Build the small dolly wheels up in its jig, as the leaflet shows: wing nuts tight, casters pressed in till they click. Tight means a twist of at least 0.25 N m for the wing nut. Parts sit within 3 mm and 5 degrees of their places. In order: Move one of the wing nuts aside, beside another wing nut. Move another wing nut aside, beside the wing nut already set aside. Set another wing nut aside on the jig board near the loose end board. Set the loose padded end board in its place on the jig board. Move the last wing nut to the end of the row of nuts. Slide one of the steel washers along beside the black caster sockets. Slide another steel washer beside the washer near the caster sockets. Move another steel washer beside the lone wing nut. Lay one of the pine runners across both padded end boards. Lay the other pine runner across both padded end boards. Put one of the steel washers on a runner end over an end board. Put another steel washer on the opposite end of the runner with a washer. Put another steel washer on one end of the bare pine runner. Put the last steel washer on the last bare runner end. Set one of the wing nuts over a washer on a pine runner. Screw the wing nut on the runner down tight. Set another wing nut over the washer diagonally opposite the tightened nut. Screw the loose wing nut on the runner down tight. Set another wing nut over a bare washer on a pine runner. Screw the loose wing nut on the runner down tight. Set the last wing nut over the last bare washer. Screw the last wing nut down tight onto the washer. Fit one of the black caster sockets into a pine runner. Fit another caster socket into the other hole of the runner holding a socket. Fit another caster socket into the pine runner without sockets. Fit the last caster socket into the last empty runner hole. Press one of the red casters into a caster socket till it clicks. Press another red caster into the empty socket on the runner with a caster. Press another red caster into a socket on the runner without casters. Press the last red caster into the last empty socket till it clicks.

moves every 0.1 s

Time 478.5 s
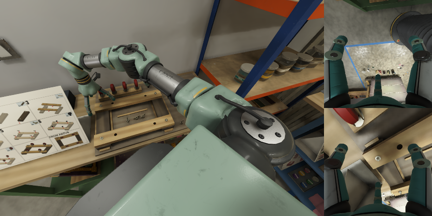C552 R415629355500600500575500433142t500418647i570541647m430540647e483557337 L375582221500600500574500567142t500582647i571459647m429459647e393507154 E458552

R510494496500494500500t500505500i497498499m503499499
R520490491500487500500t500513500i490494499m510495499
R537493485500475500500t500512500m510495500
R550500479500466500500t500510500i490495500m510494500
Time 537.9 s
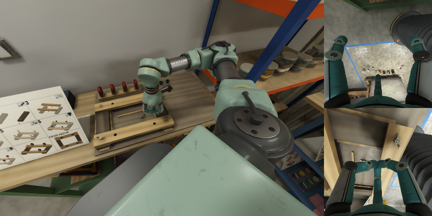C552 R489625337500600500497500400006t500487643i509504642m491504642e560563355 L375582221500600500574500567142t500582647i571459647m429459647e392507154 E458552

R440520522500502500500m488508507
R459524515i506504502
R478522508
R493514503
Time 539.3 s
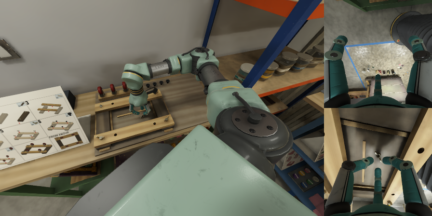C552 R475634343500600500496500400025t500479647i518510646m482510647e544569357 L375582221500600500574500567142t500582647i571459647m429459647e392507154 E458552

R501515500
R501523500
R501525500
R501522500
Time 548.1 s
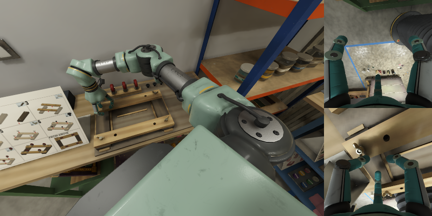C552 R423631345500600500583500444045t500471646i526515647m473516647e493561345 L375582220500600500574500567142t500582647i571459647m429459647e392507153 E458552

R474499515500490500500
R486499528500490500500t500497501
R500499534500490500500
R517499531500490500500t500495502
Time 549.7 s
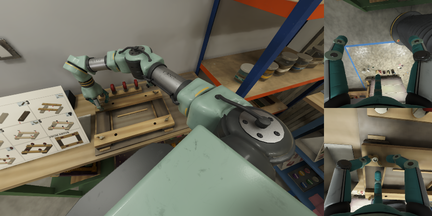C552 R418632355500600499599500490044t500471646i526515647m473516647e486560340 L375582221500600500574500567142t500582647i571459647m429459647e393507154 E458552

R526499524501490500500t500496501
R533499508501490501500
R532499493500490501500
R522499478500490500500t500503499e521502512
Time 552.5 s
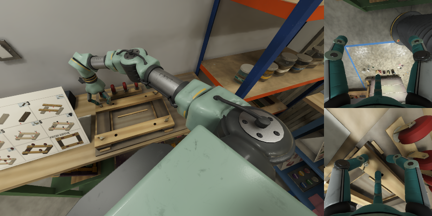C552 R417634362499600500580501560048t500466648i526515647m473516647e483561337 L376583221500600500574500567142t500582647i571459647m429459647e392507154 E458552

Rt500504499
Rt500504499
R502498498t500505499
R501499494500503500500
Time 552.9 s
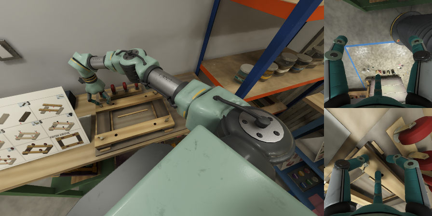C552 R417634362500600500580500560047t500467647i526515647m473516647e483561337 L376583221500600500574500567142t500582647i571459647m429459647e392507154 E458552

R498499489500506500500t500505499
R497500486500507500500
R496500485500507500500t500501500i496498500m504498500
R498499490t500499500i489494500m510494500
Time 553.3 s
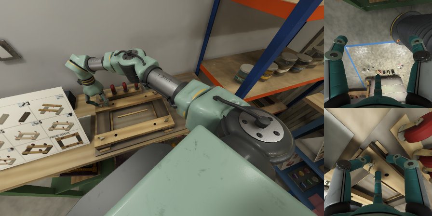C552 R415634358500600500584500554043t500472646i526515647m473515647e482561336 L376583220500600500574500567142t500582647i571459647m429459647e392507153 E458552

Rt500498500i490494500m510494500
Rt500507498i494496497m506496497
Rt500525491i478487486m522487486
Rt500506500i499499500m502499500
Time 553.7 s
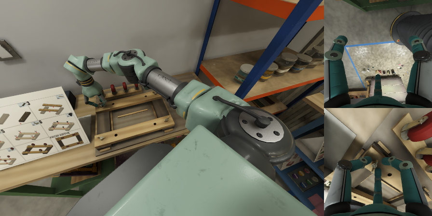C552 R415634357500600500585500553018t500480644i513507643m486508643e481561336 L376583220500600500574500567142t500582647i571459647m429459647e392507154 E458552

Rt500501501i496498500m503498500
R502499499t500512493i484491488m520487486
Rt500533476i463479461m538477460
Rt500533475i465480460m538477457
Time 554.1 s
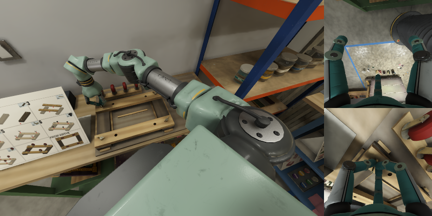C552 R415634357500600499585500553003t500488641i495496632m494508642e481561336 L375583220500600500574500567142t500582647i571459647m429459647e392507154 E458552

R502498501501504501500t500525483i482490484m531477466
R506497504501522500500t500515490i511508520m506490493
R511496506501542500500t500482511i541525542m466517527
R513496506500558500500t500479511i541525537m467517525
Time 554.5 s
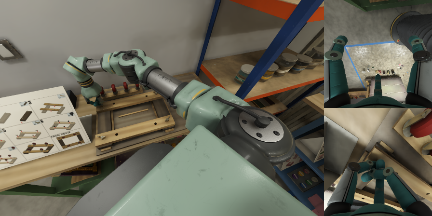C552 R415634356500600500594500534013t500493641i481485621m513500631e483561337 L376583221501600500574500567142t500582647i571459647m429459647e394507154 E458552

R511498504500547500500t500480509i535523526m473512516
R507505497499527499500t500494502i523516514
Rt500503498i518514510m493500502
Rt500506497i521516511
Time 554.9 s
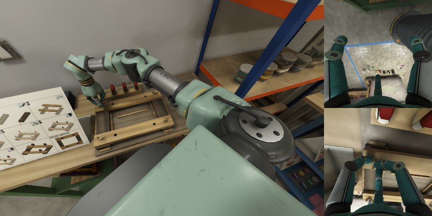C552 R415633357499600500600501494014t500477649i502496638m487511647e483561338 L375583221500600500574500567142t500582647i571459647m429459647e392507154 E458552

Ri523518512
Ri524520512
Ri525522512
Ri527523512
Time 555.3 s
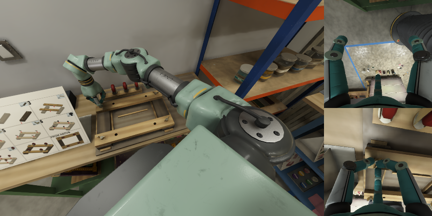C552 R415632357499600500600501494012t500482646i506501640m484509647e483561339 L376583221500600500574500567142t500582647i571459647m429459647e392507155 E458552

R502499501500500500500i529525512
Ri531526512
Ri533526511
R506504503i532522509
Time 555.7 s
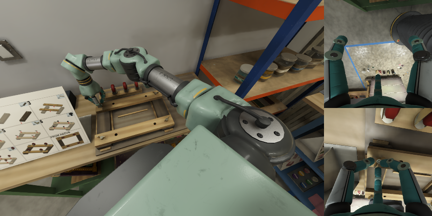C552 R414631356499600500600501494017t500482646i510509644m484509647e483560338 L376583221500600500574500567142t500582647i571459647m429459647e392507155 E458552

Ri532521508
R509509506500505499500i532521508
R513516510500513499500i533521507
R515519511500528498500
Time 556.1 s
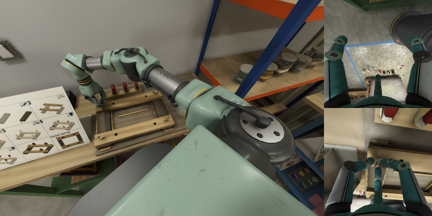C552 R414631356499600500599501489017t500482646i511508644m484509647e483560339 L376583221500600500574500567142t500582647i571459647m429459647e392507155 E458552

R515518509500544498500i535522508
R513516505499556498500
R512515503499563499500i539527511
R511515501499565499500i541528511
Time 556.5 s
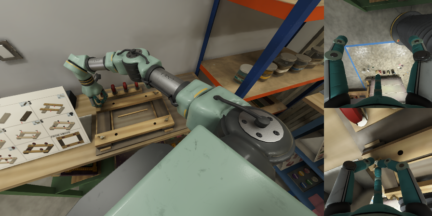C552 R416632357499600501577501436013t500482646i507503640m484509647e485562340 L376583222500600500574500567142t500582647i571459647m429459647e392507156 E458552

R511514499499565499500i543530511
R510514497499565498500i544530511
R509514496498565499500i545531511m500497500
R507514495499563499500i540527510
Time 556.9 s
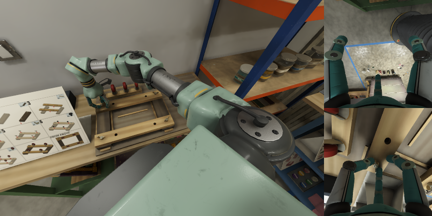C552 R417634356500600501520500402030t500482646i526517650m485512647e486564340 L376583221500600500574500567142t500582647i571459647m429459647e392507155 E458552

R501505496500559500500i499500500m499495499
R499501497501553500500i477485497m497492500
R498501499500547500500i474482496m494489500
R498501501500542500500t500505499i482487496m491487501
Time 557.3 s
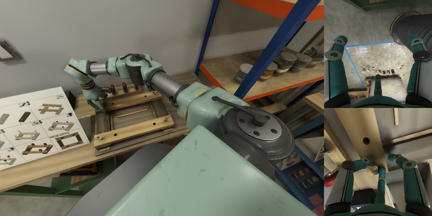C552 R417635353501600500448500414031t500478647i525516650m493517645e485566339 L375583221500600500574500567142t500582647i571459647m429459647e392507154 E458552

R497501503500540500500i491493497m488486501
R499501505501533500500t500504499m485487502 L501499502
R501500507501522500500t500502500i498499499m483486503
Rm486485501
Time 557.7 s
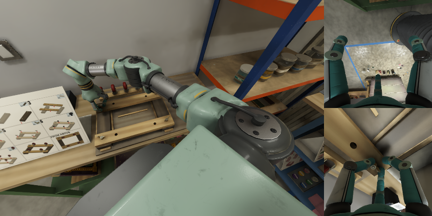C552 R416635353501600500420501441022t500483646i518509647m489516646e484567338 L375583221500600500574500567142t500582647i571459647m429459647e392507155 E458552

Rm486484501
Ri497500499m486483501
Rt500499500i496500499m486482501
Ri495498498m491486499
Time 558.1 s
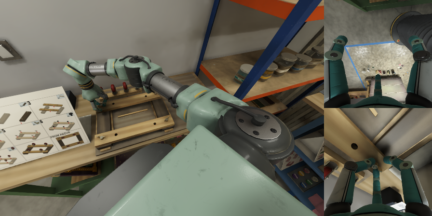C552 R416635353501600500418500443026t500484646i520513648m478504647e484567338 L376583221500600500574500567142t500582647i571459647m429459647e392507155 E458552

R503501503500501500500t500498500i493496497m496494500
Ri492494496m500498500
Ri491493496m502501500
R502501502501507500500i490493495m503503500
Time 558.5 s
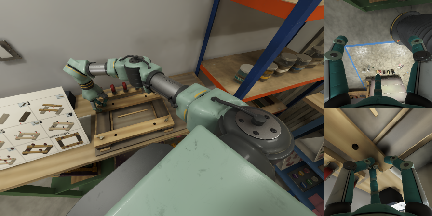C552 R416635353500600499417500444029t500482646i521513648m475498646e484567338 L375583221500600500574500567142t500582647i571459647m429459647e392507154 E458552

R501501502501519500500i488492495m504504501
R500501503501530500500i487492495m505505501e495509493
R499501503501535500500i485493494m505505501
R500501503500530500500i483494493m506505500
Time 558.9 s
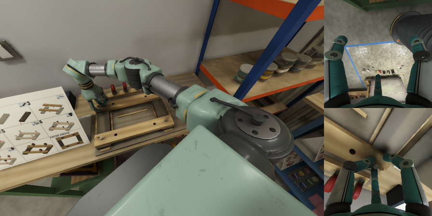C552 R415635354500600500407500464028t500482646i524508648m477501647e483569337 L375583221500600500574500567142t500582647i571459647m429459647e392507154 E458552

R500501503500518500500i481495493m506505500
Ri478498492m506504500
Ri476499492m506504500
Ri474500491m507505500
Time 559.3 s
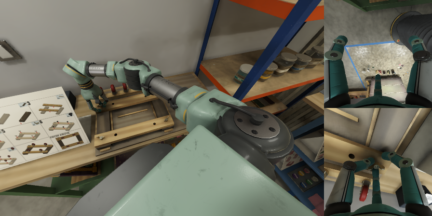C552 R415635354501600499401501484028t500482646i527503648m480504647e483570337 L375583221500600500574500567142t500582647i571459647m429459647e392507155 E458552

Ri473501491
R502501502501488500500t500495500i476504491m503509500
R503501501501467500500i475505490m502507500
R504501502500455501500i475505489m502508500
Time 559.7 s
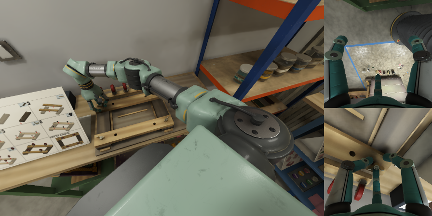C552 R415635354501600500407501464031t500478646i524509648m478507646e483569337 L375583221500600500574500567142t500582647i571459647m429459647e392507155 E458552

R504501502500457501500i476502489m503508500
R504496503500470501500i476502489m504509501
R503487503m503508501
R502482500500489500500t500504501i507500504m499501501
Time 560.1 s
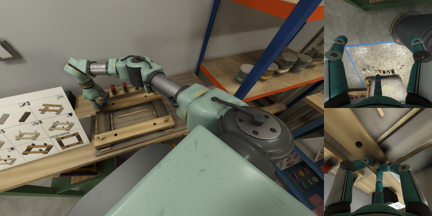C552 R416635354500600500424500436023t500477646i502512638m482515647e485568338 L375583221500600500574500567142t500582647i571459647m429459647e392507154 E458552

R501483499500486500500t500504500i517500508m498497500
R502490498500474500500t500507497i507494504m508490496
R501495499500461500500t500522487i481483486m529481481
R501498499500450500500t500535475i462475463m542474460
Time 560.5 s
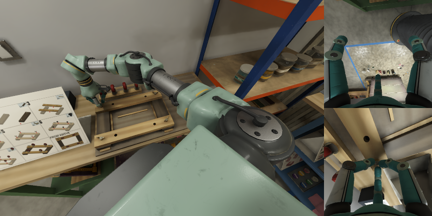C552 R416631354500600500450500414000t500490641i505502639m494503640e485564339 L375583220500600500574500567142t500582647i571459647m429459647e392507154 E458552

R501499499499443500500t500534475i466479464m538478461
R502498499500440500500t500522485i473486476m528486475
R502498500500439500500t500490507i512508509m489508508
R502498499500439500500
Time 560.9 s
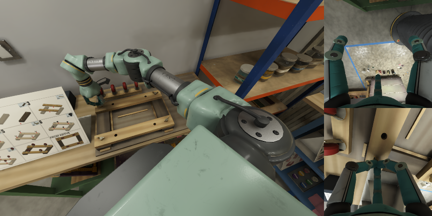C552 R416631354501600500520500402002t500489644i507503642m492503642e485562339 L375583220500600500574500567142t500582647i571459647m429459647e392507154 E458552

R502499500499439500500
R502499499499441500500t500495502
R501499499499445501500
R501501499500455501500
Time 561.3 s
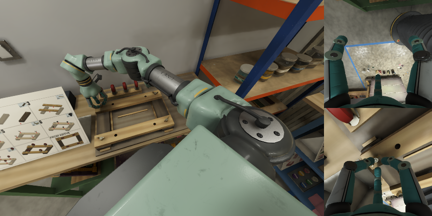C552 R416631354500600500578499437020t500482647i516508647m484509647e484560338 L375583220500600500574500567142t500582647i571459647m429459647e392507154 E458552

R502504500500468501500i500501500
R503508500500481500500
R503513500
R501513499500509500500
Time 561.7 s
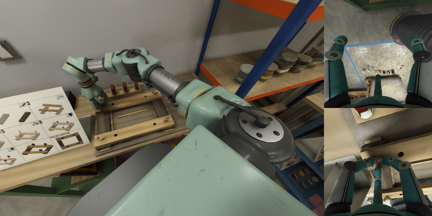C552 R416634354500600500590500457021t500481647i516510647m484509647e484561338 L375583220500600500574500567142t500582647i571459647m429459647e392507154 E458552

R499509500500532500500
R499504500500551500500t500501499
R499501501500561500500
R499501502500562500500
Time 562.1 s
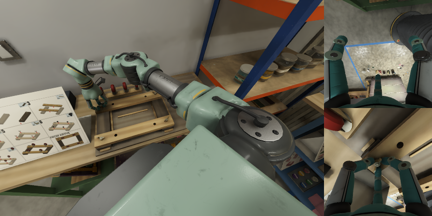C552 R415635354500600500552500415020t500482646i516509647m485510647e482563337 L375583221500600500574500567142t500582647i571459647m429459647e392507154 E458552

R498501502500560500500
R499501503501554500500
R499501504501548500500m498497500
R500501505501542500500m495493500
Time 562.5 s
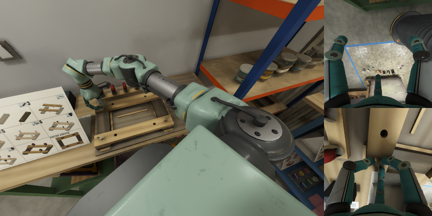C552 R413635355500600500492500400022t500482646i516508646m489517646e480565336 L375583221500600500574500567142t500582647i571459647m429459647e392507154 E458552

R500500505500540500500m493490501
R501501505500533500500i498502500m495489500
R502501503500523500500m497493500
Ri498501500m499497500
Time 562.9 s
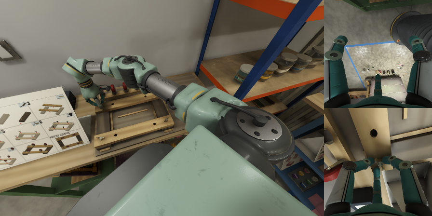C552 R413635356501600499458500409022t500482646i518509647m482506646e480565335 L375583221500600500574500567142t500582647i571459647m429459647e392507154 E458552

R502501500501505500500i497501499
R501501499i496501499
hold
Rm501501500
Ri495501499
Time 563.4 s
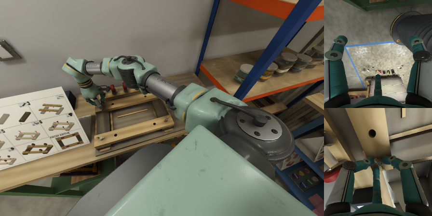C552 R413635356501600500455500410022t500482646i518509647m482505646e480565334 L375583221500600500574500567142t500582647i571459647m429459647e392507154 E458552

R502501501500512500500m501502500
R502501502500532500500m501503501
R502501504500546500500i495500500m501503501e497508495
R503501504501549500500i494500500m501503501e498508496
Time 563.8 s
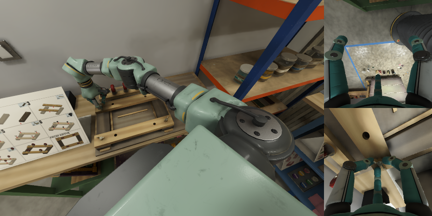C552 R413635356501600499432500427022t500482646i519509647m484508646e479566334 L375583221500600500574500567142t500582647i571459647m429459647e392507154 E458552

R503501504501545500500i493501499e499507497
R504501504501541500500i490502498m500501500e499507497
R503502503501536501500e499506499
R502502503501528501500t500503500i489503498m499499500
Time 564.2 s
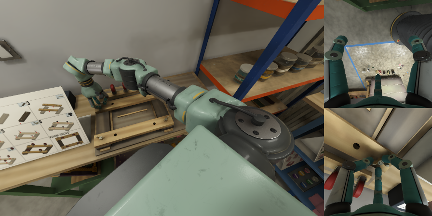C552 R414635357501600499405500468025t500480647i521506647m485510647e480568335 L375583221500600500574500567142t500582647i571459647m429459647e392507154 E458552

R502502503501519500500i488503498
R501501503501510500500t500504499i487503498
Ri486503497
Ri485504497
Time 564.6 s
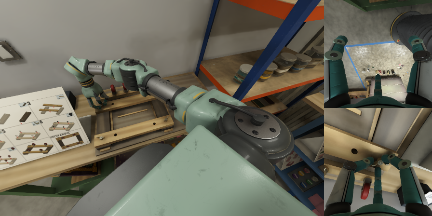C552 R414635358501600499401500484024t500480648i521506648m484509647e480568335 L375583221500600500574500567142t500582647i571459647m429459647e391507155 E458552

Rt500504498i485504496
Rt500505498i484505496
R501502502501489500500t500500498i488508496m496503500
R499501501501468501500t500499498i488508496
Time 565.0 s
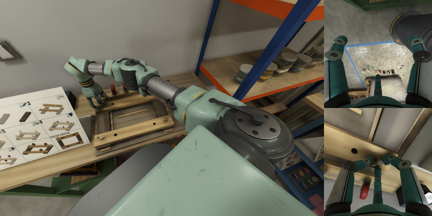C552 R414636357501600499403500477024t500480647i519509647m483509646e480568335 L375583221500600500574500567142t500582647i571459647m429459647e391507155 E458552

R498501500501455501500t500498498i489509496m495503500
R498500500501457501500i490508497m496504501
R499496500501471500500t500499499m496504501
R501487500501485500500t500499500i493504497m496504501
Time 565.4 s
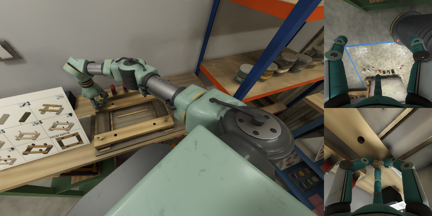C552 R414636357501600500423500437029t500478645i516516646m480511646e480567334 L375583221500600500574500567142t500582647i571459647m429459647e392507154 E458552

R501483499500491500500t500502501i501498500m502500501
R503483499500489501500t500502501i503496500
R505488498500480501500t500502501i504495501m504497500
R508494498500468500500t500499500i502497500m502499499
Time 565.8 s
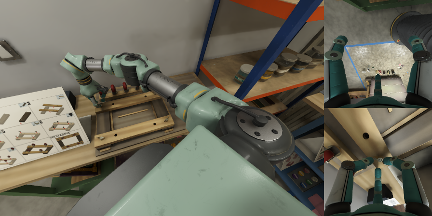C552 R414631356500600500435500424026t500479646i519512646m482510647e482564336 L375583220500600500574500567142t500582647i571459647m429459647e392507154 E458552

R509497498500458500500t500517492i479486488m522487487
R509498497500450500500t500503500i498498500m502499500
R509498496500450500500t500502500i497498499m503498499
R509498497500454500500t500513493i484491489m516491488
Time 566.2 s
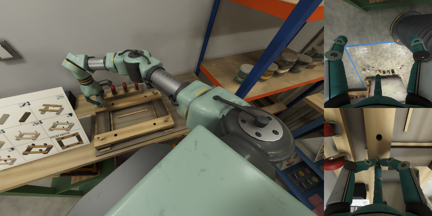C552 R417631356501600500487500401010t500485644i512507643m490506644e485562339 L375583220500600500574500567142t500582647i571459647m429459647e392507153 E458552

R507501497499464500500t500496502i504502503m494503503
R506505498499475500500
R504509499500486500500
R504515500t500492504
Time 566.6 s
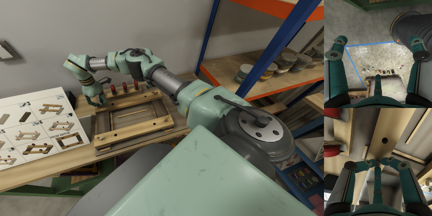C552 R417631356500600501517501401014t500488643i515508646m485508646e486562340 L375583221500600500574500567142t500582647i571459647m429459647e392507154 E458552

R502518499500510500500t500491505
R502518497499532500500t500489505
R501517495498547499500t500487507m499501500
R501517495498549499500t500485508
